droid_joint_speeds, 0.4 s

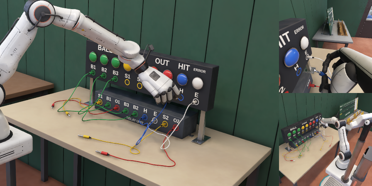R joints 27 27 92 -56 36 108, 710 -396 207, 53 -1 -85, -13 -99 -8, 0, tips 25 51 155, 34 77 156, 9 64 89, -15 61 79, -31 59 72. Torso joints 523. Base. Camera -699 -1235 755, 78 55 -30, 60 -80 7

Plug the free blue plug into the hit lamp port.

[-0.02, 0.23, -0.27, 0.03, -0.11, -0.29, 1.00, 0.004, 0.000, -0.003, 0.000, 0.000, 0.000, 0.000, 0.000, 0.000, 0.000, 0.000, 0.000, 0.000, 0.000, 0.000, 0.000, 0.000, 0.000, 0.000]
